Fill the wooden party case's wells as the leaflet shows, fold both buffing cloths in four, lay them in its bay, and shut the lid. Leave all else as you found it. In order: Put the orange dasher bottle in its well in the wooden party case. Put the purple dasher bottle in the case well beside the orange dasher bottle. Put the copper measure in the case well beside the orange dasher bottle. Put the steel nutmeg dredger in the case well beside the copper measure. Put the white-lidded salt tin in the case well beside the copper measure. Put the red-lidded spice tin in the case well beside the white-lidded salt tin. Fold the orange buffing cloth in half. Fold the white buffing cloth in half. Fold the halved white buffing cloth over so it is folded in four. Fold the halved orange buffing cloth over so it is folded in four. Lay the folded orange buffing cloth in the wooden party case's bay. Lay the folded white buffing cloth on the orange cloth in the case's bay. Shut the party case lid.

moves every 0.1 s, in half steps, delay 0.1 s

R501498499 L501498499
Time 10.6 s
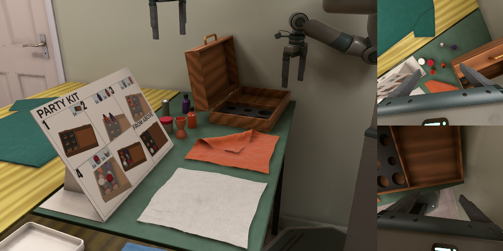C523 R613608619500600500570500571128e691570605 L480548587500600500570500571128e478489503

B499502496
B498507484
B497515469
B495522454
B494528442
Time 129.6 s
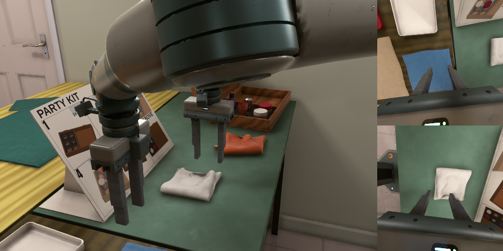C523 R511617468500600500410500543058e559549540 L467603388500600500537500593050e506504319

R519506575500542500500
R520506577500544500497
R520506577500544500500
R520506577500542500500
R520506577500542500500
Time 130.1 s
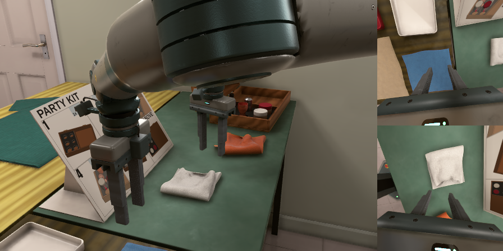C523 R514619484500600500426500568055e569551551 L467603388500600500537500593050e506504319

R519506580500544500500e544498550
R519506580500544500500e545498547
R519506580500544500497
R520506577500542500500
R520508577500542500497
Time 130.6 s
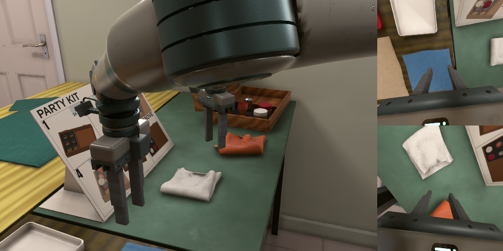C523 R518620500500600500451500587052e579551561 L467603388500600500537500593050e506504319

R520508577500542500500
R519506580500544500500
R520506577500544500500
R519506575500542500500
R516504565500536500500
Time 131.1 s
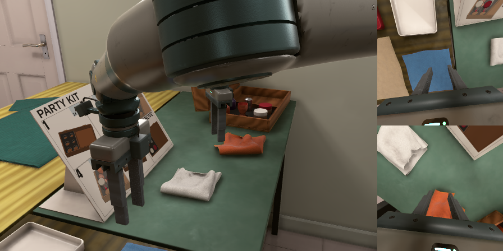C523 R522622518500600500483500599051e590552569 L467603388500600500537500593050e506504319

R513504554502530499500
R510502533 L503498501
hold
R504498505500502500500
hold
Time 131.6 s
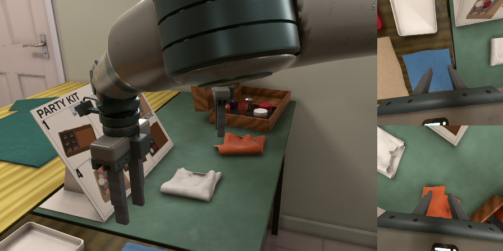C523 R523623525500600500496500600051e594552572 L468603389500600500537500593050e506504319

hold
R498520501500500500490
R494540505500500500483
R492556506
R490558507
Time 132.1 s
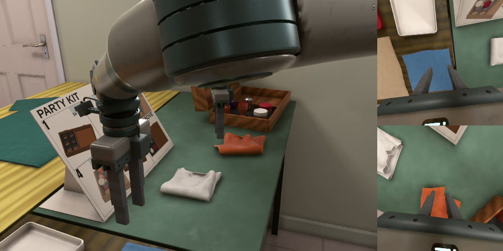C523 R522628525501600500497500600034e594554571 L468603389500600500537500593050e506504319

R494554505
R499546503
R501532502e497508495
R503522501
hold
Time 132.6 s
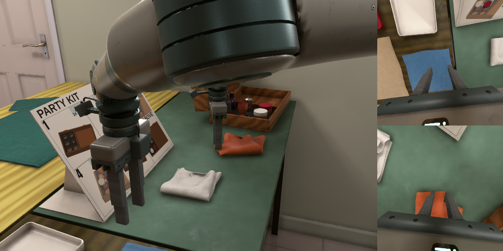C523 R521637526501600500497500600034e594557569 L468603389500600500537500593050e506504319

hold
R503506501
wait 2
R504504498501500502491
R503504496501500502481
R504504494
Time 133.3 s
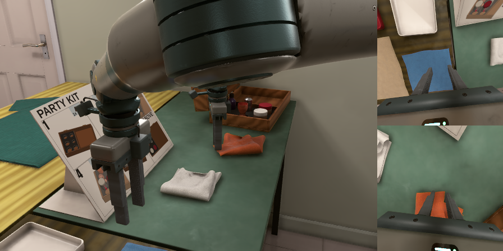C523 R521637526500600499497501600015e594557569 L468603389500600500537500593050e506505319

R505504496502500499492
R504504494
R504504494500500500495
R504504494
R504504494
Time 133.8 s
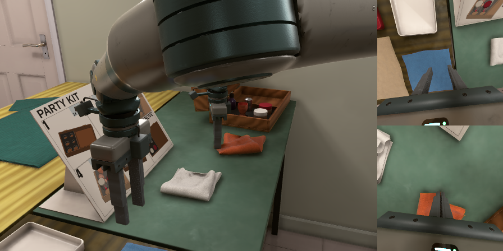C523 R521637525500600500497500600002e593558568 L468603389500600500537500593050e506505319

hold
hold
R507480510
R511460522500502500500
R518450536492510502500
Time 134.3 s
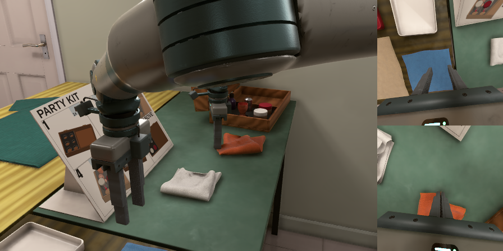C523 R522636525500600500497500600002e594557569 L467603389500600500537500593050e506505319

R528454540484518503500
R543468546476528505500
R550478547470532506500
R549492545471530505500
R544500541473526504500
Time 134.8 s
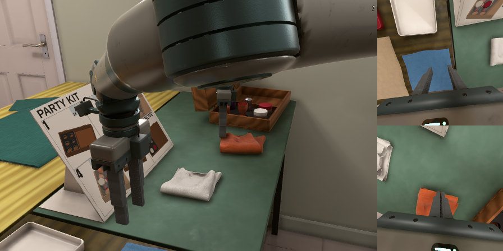C523 R528629534496599486512514598002e610554579 L468603389500600500537500593050e506504319

R542510535477522502500
R538516533479520502500
R536522529479518502500
R533524526481516503500
R522516518
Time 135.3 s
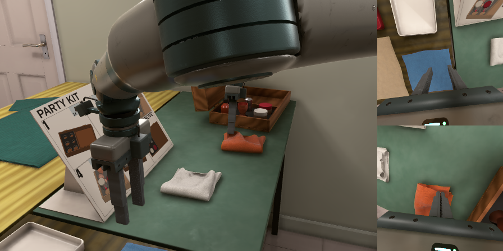C523 R536632541491595471527530592002e625554583 L468603389500600500537500593050e506505319

R512508510
hold
R502500499500500500500
R502498499
hold
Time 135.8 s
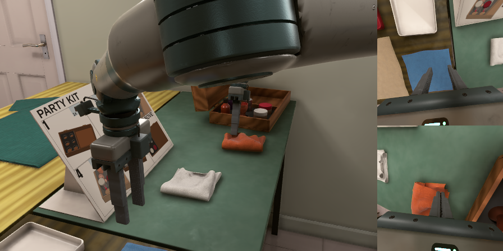C523 R538634543489594468529534589002e627554583 L468603389500600500537500593050e506505319

R503496501500500500517
hold
R502494499
R502492499
R503490501
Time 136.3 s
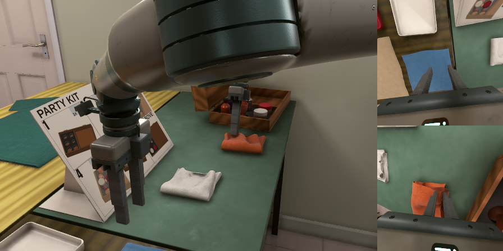C523 R538633543490594468529534589019e627554583 L468603389500600500537500593050e506505319

R503488501
R504476503500500500505
R504456505
R509448505500494500503
R513454500503486501500
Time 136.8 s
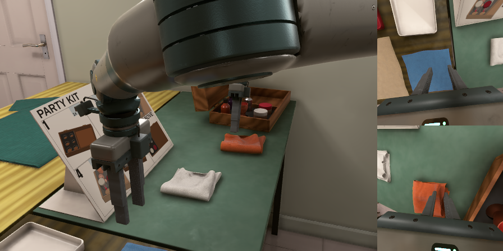C523 R539628543489594468529534589028e628551584 L468603389500600500537500593050e506505319

R517468494504474503500
R518478491507466505500
R518486491509460505505
R519490489511458504500e483490502
R519494489511456504500e482492500
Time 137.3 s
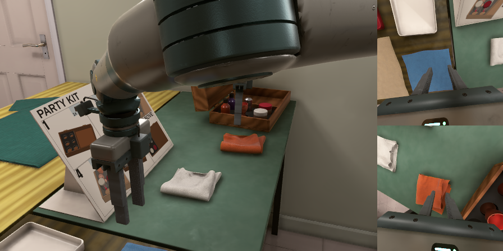C523 R542623542494595470509530595033e627549585 L468603389500600500537500593050e506505319

R520494486509456505500e485492501
R520494486509456505504
R520494486510456506500
R520494486510456506500
R521496488509456505500
